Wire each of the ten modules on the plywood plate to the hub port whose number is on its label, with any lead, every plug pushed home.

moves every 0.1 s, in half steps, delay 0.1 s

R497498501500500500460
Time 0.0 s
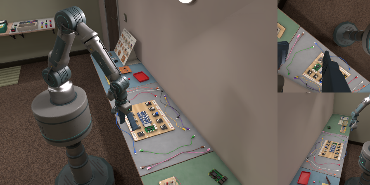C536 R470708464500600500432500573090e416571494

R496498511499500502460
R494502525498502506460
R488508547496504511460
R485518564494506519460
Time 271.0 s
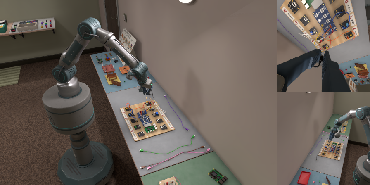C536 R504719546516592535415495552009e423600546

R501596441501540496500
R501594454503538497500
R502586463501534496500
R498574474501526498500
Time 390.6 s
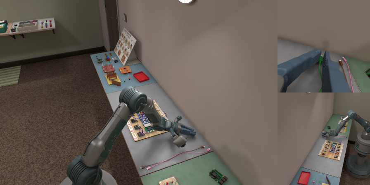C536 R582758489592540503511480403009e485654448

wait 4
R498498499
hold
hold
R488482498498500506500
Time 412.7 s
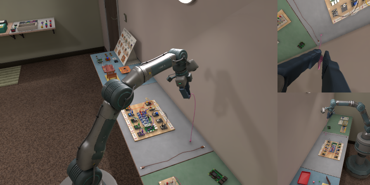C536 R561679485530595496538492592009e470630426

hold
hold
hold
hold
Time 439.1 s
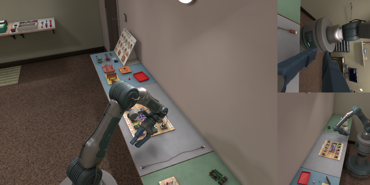C536 R481737449434546441437423511021e476640439

R524520472475528487500
R523522474475528487500
R523522474475528487500
R523524474473528487500
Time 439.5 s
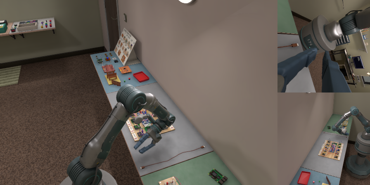C536 R486741444426542447436433537021e484644437

R523526476473528487500
R522526478475528487500
R522526478475526487500
R522526480475526487500
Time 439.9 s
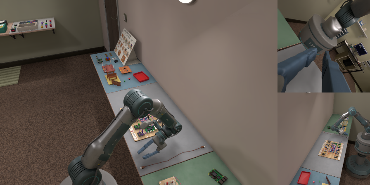C536 R491747439420539455440448561021e492649434

R519528481475528487500
R515530482475528487500
R510528484477526488500
R506526489478522490500
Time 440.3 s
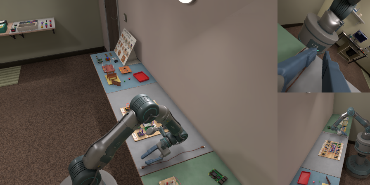C536 R495753435415539464450465580021e498653430

R503522492482520492500
R500520494485516493500
R497512497492510493500
R496506499495506496500
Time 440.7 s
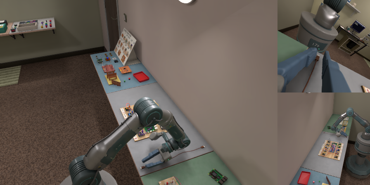C536 R496758434413539471460478589021e502656427

R496502501497504497500
hold
hold
hold
hold
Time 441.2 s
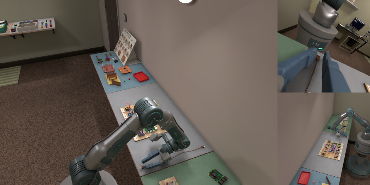C536 R496758434413540472462480590021e502656427

hold
R496498501
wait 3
R491510495500504500494
R484520490500506500500
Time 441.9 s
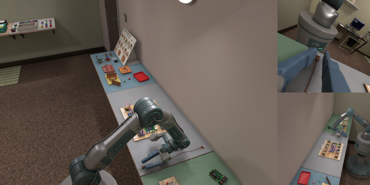C536 R495759434413540472462480590021e502656427

R483522488
R490514492500502500500
R495508496
R496506499
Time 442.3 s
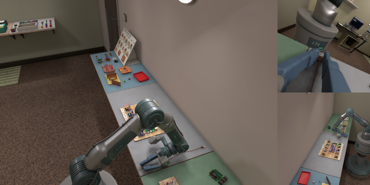C536 R493763432412540474464480591015e504657426

R496506501
R497506501500500500492
hold
hold
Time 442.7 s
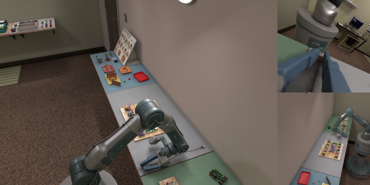C536 R493763432412539474464481592015e504658426

hold
R495504503
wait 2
R495502503
hold
R495496503
R497490503
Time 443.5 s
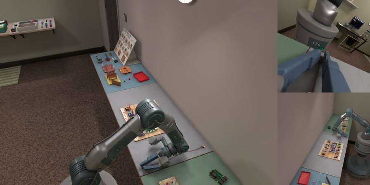C536 R493763432412539474464481592010e504658426

R503476505
R509466503
R508472503
hold
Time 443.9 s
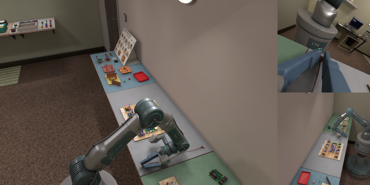C536 R494759433412540474464481591009e503656426

hold
hold
R499486504504500495500
R497474509506500487500
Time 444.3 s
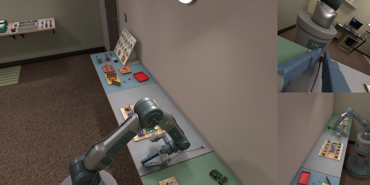C536 R495758433412540474464480591009e502655425

R495458521509502480500
R492452535509502473500
R492442556513500468500
R490438573514500465500
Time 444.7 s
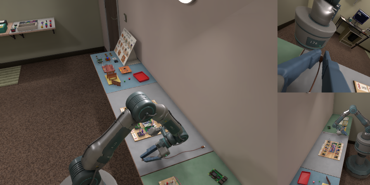C536 R494750438419554478462480590009e494645424

R492438588515502463500
R494442593515502463500
R498446599516502465500
R504452602516502465500
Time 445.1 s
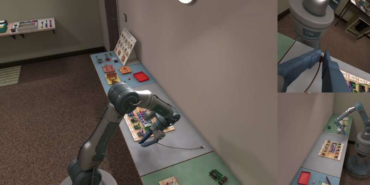C536 R493738455435574484457482589009e477632423

R507458606516502465500
R511464605517502463500
R514472604517502463500
R517480601517502463500
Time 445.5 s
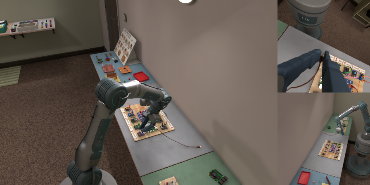C536 R494730476455589493454483587009e465626424

R520488597517502463500
R520494591517502461500
R518504584517502461500
R516512579515500461500
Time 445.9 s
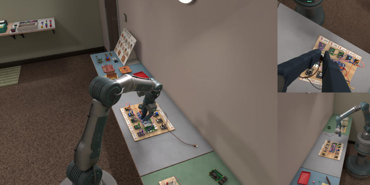C536 R498728496479598504451486586009e459625426

R514522572515500463500
R512528565515502463500
R508540558517502461500
R503550554517500461500
